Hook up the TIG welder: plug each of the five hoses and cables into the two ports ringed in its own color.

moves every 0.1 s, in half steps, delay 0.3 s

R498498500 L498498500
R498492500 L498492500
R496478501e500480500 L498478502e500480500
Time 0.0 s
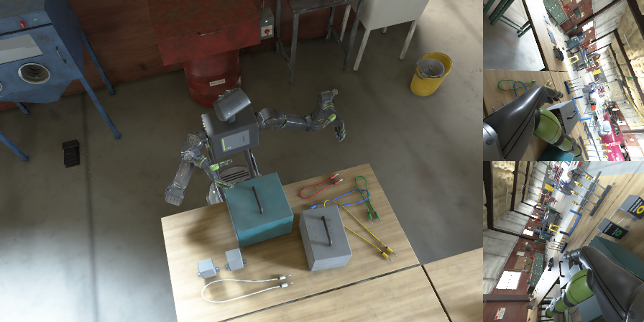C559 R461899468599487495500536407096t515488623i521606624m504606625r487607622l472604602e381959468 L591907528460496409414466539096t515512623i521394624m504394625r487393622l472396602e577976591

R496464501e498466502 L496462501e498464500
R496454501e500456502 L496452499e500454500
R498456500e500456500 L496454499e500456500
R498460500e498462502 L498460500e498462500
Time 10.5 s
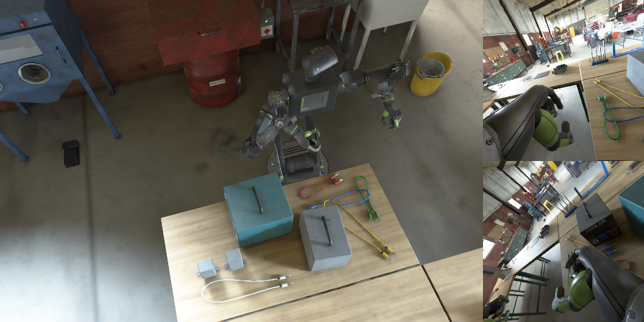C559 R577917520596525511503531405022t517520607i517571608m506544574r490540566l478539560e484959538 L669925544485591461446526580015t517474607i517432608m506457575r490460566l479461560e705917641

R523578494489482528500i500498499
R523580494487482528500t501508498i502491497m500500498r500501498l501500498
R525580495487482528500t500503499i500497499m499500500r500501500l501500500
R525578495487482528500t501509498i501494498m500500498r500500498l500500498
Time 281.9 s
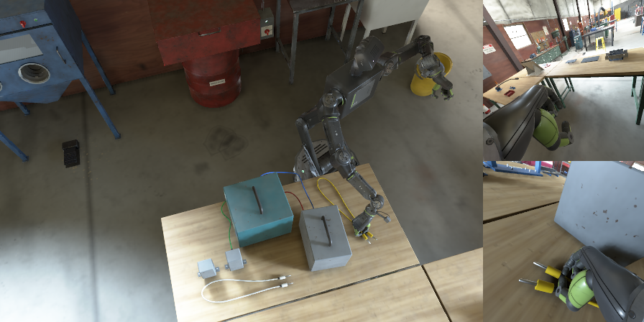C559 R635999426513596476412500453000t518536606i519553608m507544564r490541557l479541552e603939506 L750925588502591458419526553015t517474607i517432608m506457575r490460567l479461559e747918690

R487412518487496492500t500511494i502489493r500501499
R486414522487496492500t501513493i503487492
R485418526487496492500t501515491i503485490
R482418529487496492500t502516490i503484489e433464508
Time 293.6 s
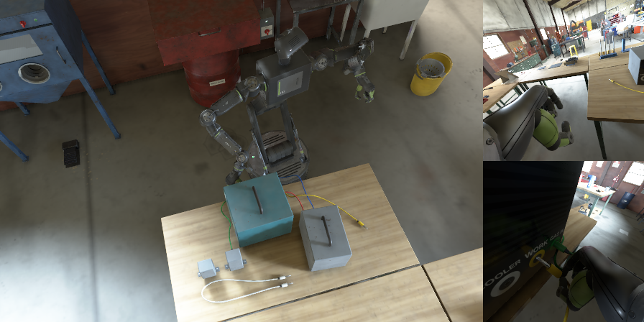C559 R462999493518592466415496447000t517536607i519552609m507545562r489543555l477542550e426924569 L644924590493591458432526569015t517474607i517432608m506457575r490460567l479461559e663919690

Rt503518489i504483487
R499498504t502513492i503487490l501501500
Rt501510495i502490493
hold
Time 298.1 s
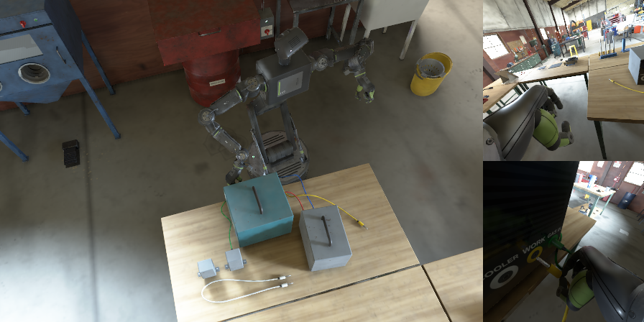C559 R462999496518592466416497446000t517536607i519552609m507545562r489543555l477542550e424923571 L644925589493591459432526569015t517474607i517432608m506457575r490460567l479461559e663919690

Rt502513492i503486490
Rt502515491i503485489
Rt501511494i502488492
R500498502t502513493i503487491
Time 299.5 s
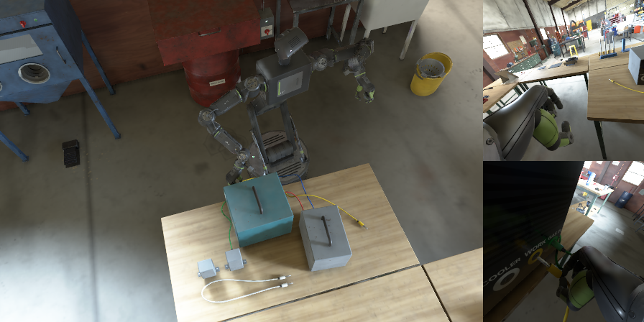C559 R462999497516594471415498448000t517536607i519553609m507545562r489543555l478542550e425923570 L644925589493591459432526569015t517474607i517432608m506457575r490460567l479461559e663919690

R503500496
R501502496
R497506495
R496508497
R494508497
R495510495
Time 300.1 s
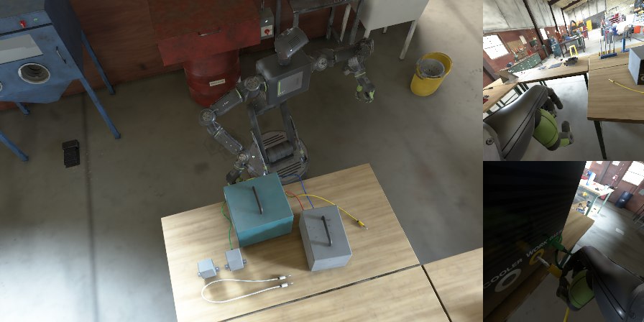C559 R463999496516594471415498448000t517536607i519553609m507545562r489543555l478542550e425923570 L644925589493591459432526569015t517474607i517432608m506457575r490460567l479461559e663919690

R495510495
Rt502511494i503489492l500499501
R499502496t502513493i503487491
R501500494t502514492i503485490
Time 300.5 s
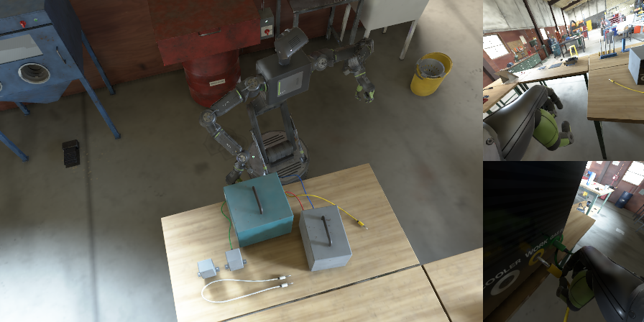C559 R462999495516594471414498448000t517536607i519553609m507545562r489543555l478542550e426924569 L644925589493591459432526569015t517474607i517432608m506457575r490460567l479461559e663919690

R501500494t503516490i504484488
Rt503518489i504482487
Rt503519488i504481485
hold
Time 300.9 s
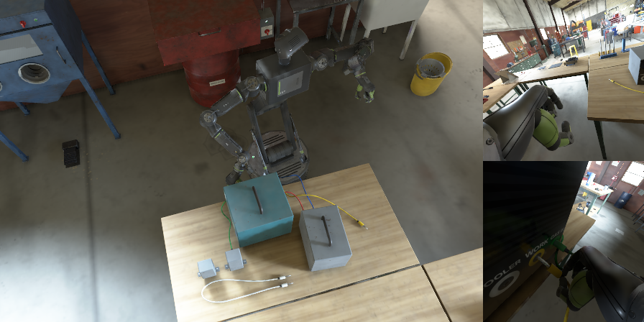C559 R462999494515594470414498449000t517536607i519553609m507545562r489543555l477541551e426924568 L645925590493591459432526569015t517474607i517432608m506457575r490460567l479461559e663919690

hold
hold
R501496508
R501492518
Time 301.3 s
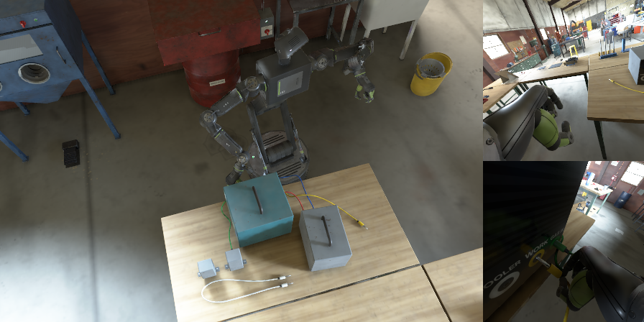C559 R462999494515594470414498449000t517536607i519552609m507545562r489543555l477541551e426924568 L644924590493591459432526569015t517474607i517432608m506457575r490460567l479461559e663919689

R499494516
hold
Rt502516491i503485489l501501500
Rt501511494i502489492l501501499
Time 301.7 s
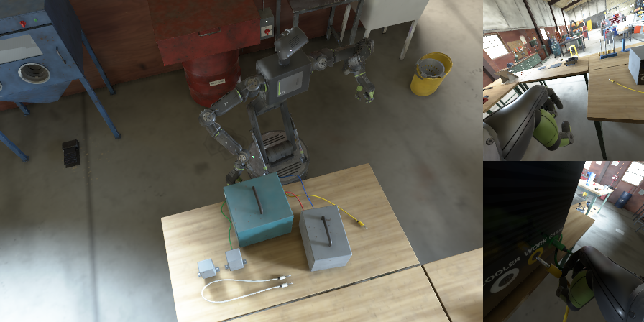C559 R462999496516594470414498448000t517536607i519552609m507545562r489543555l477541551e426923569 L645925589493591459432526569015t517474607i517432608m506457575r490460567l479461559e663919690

Rt502510495i502490493
Ri502489492
Rt502513493i503487491
Rt502514492i503485490l500499501
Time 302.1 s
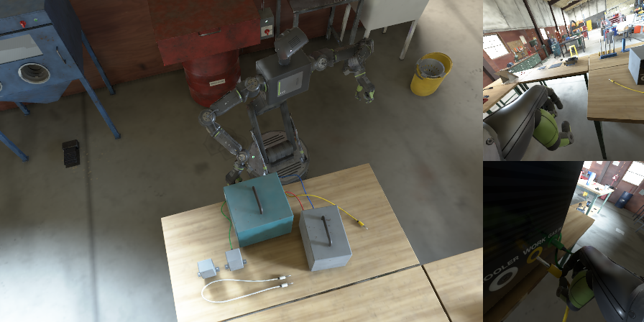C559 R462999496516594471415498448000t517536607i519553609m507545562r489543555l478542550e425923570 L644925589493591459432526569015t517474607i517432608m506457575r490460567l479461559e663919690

Rt501510495i502489493
R500498502t502512494i503488492
R502492502t501510495i502490493
R504490503t502511494i503489492
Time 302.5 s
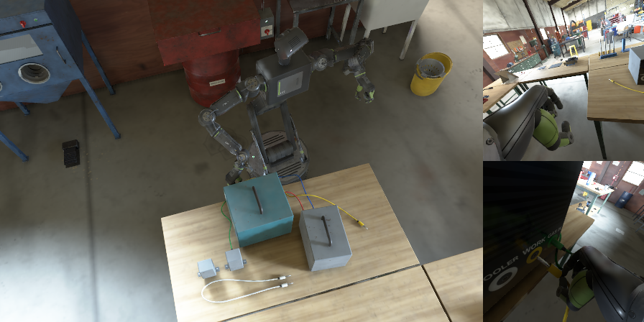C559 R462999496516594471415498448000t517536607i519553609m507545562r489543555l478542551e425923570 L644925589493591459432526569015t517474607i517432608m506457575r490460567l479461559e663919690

R502496500t501510495i502489493
R498504498
R496508497
R497508495t501510495
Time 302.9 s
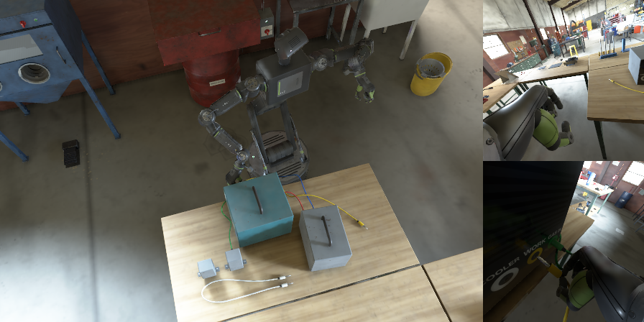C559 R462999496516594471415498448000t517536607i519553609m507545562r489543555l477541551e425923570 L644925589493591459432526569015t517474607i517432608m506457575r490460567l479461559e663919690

R495510493
R493514493t501511494i501489492
R495510493t501513493i501487491
R497506495t502514492i502485489
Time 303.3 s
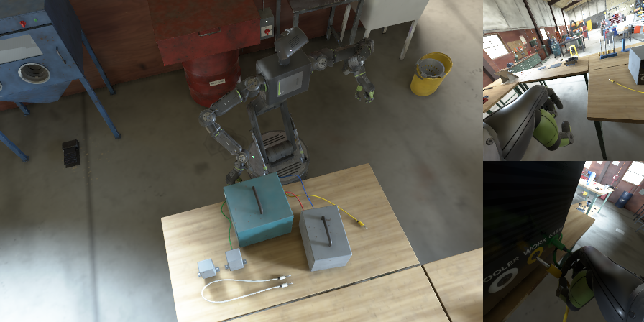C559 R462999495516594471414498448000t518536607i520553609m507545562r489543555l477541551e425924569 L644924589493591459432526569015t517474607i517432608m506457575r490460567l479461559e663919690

R496504497t502516491i503484488
R497504495t503518489i504482486
Rt503519488i504481485
hold
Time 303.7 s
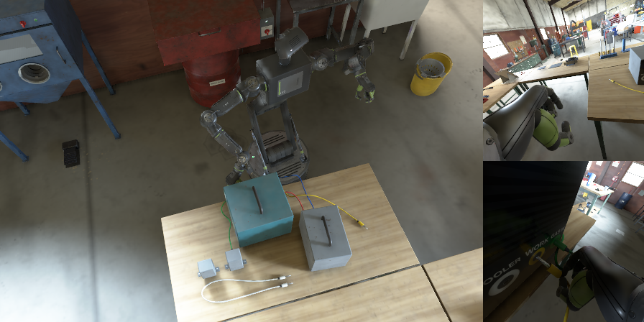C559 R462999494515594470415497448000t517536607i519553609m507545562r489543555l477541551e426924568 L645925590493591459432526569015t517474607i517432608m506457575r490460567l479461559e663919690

hold
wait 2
R500496498
R506486499500502498500
R511480498496506497500
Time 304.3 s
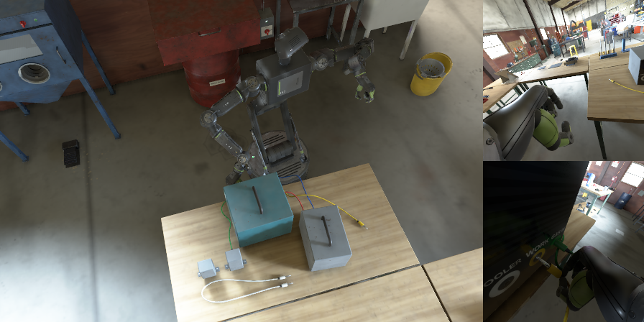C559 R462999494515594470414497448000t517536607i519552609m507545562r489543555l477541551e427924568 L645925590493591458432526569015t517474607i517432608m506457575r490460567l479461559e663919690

R513474496493510495500
R518472493491512494500
R520470492489516494500e508494487
R518476489487518494500
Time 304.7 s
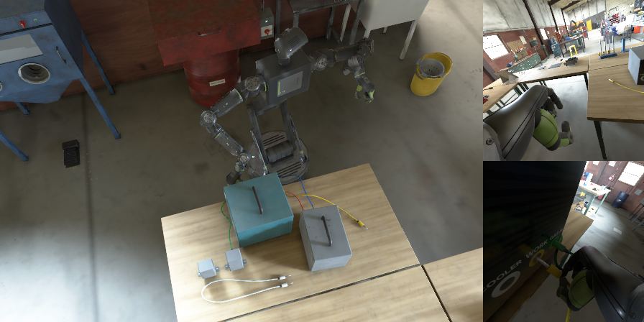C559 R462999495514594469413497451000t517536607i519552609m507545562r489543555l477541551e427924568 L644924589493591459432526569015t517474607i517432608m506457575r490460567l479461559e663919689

R515482485485520493500
R516488479485518493500
R514496480489516496500
R508496489494510499500
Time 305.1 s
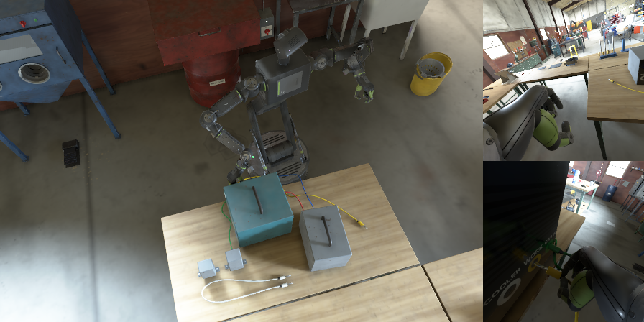C559 R463998495513591461407498463000t515536607i519553610m507545562r489543555l477541551e427924567 L644924590493591458432526569015t517474607i517432608m506457575r490460567l479461559e663918690

R503496496498504500500
hold
hold
hold
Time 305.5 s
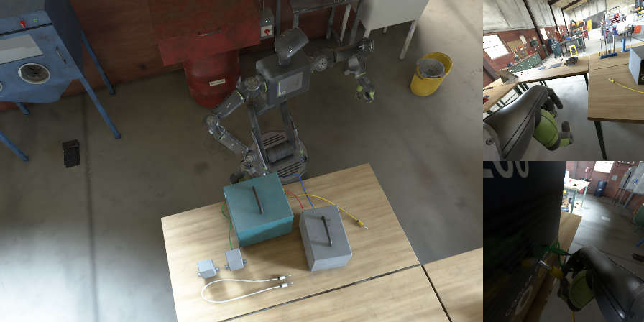C559 R466997491512588454404498472000t515536607i519552609m507545562r489543555l477541551e430925564 L645925589493591459432526569015t517474607i517432608m506457575r490460567l479461559e663918690

hold
hold
hold
hold
hold
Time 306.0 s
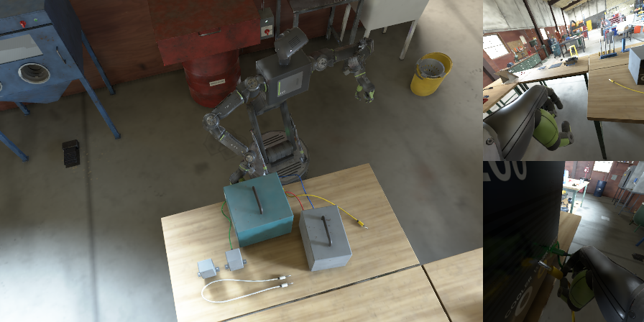C559 R466997491512588453404498472000t515536607i519552609m507545562r489543555l477541551e430925564 L644925589493591459432526569015t517474607i517432608m506457575r490460567l479461559e663919690

hold
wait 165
R500498512
R499498526
R503498539
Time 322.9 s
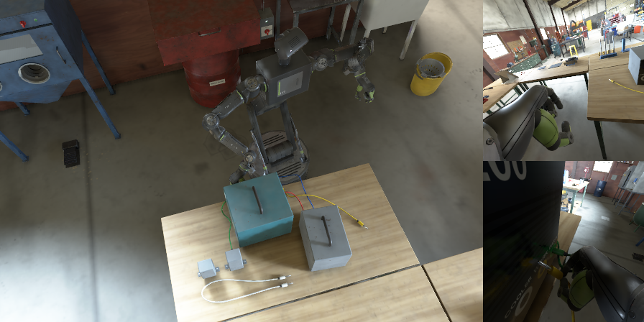C559 R466997491512588453404498472000t515536607i519552609m507545562r489543555l477541551e430925564 L644925589493591459432526569015t517474607i517432608m506457575r490460567l479461559e663919690

R512498545t504518489i504483487
R517498542t504514492i503487490l501501499
R516498535t503510495i502490493
R510498522
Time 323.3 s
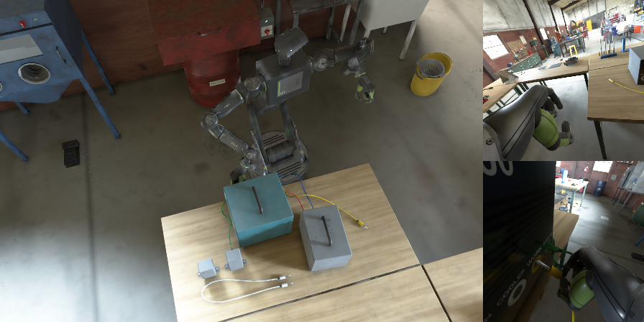C559 R467997497512588453404498472000t515536607i519552609m507545562r489543555l477541551e429925565 L644925589493591459432526569015t517474607i517432608m506457575r490460567l479461559e663919690

hold
Rl500500501
hold
hold
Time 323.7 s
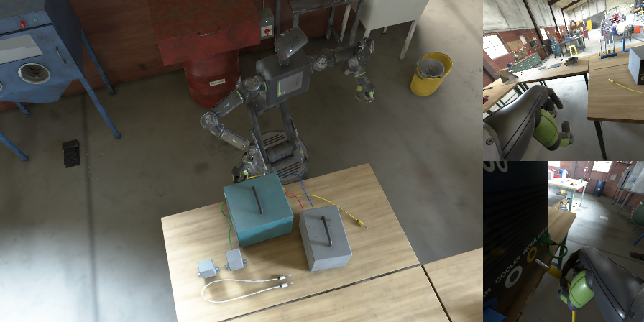C559 R469997503512588453404498472000t516536607i519553609m507545562r489543555l478542550e428925566 L645925589493591459432526569015t517474607i517432608m506457575r490460567l479461559e663919690

hold
hold
hold
hold
hold
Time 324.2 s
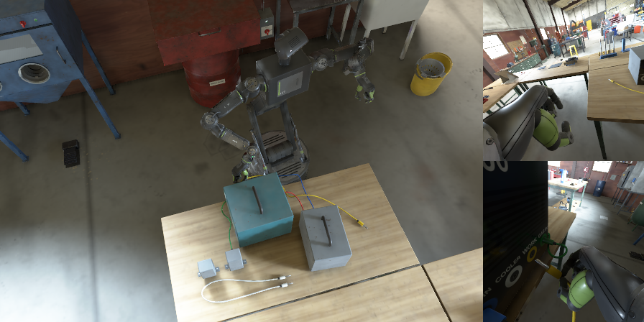C559 R469997503512588453404498472000t516536607i520553609m507545562r489543555l477542551e428925566 L644925589493591459432526569015t517474607i517432608m506457575r490460567l479461559e663919690

hold
R493502493504500501500
R487508483508500501500
R486510479510502502500
R485510481510502502500
R485510481509500504500
R485510481509500504500
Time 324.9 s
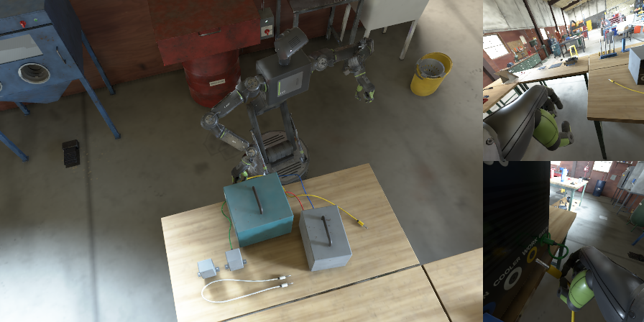C559 R468998501511589456404498472000t516536607i520553609m507545562r489543555l477542551e429925566 L644925589493591459432526569015t517474607i517432608m506457575r490460567l479461559e663919690

R492506488
R494500497502500500500t503511494i502489492
Rt503513493i502487491
R498496502t503515491i503486489
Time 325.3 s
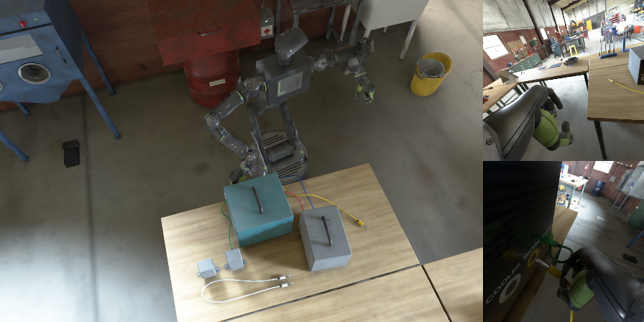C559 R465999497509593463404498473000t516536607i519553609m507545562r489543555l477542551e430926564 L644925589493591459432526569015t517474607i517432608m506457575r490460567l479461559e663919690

Rt504517490i504484488
Rt504519488i504483486
Rt504520487i505481485
hold
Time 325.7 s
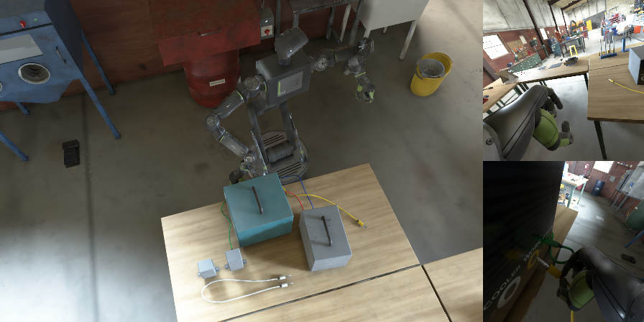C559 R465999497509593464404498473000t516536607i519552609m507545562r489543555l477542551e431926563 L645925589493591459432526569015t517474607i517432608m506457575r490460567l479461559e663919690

hold
hold
hold
hold
hold
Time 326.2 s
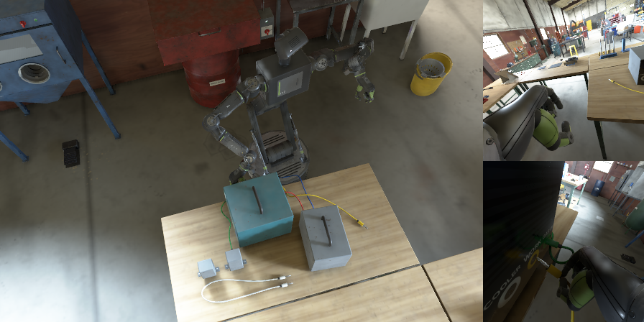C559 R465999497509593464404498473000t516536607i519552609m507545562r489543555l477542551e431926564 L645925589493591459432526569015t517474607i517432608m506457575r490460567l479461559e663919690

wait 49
R504498501
R508500499
R505502497
R498504498
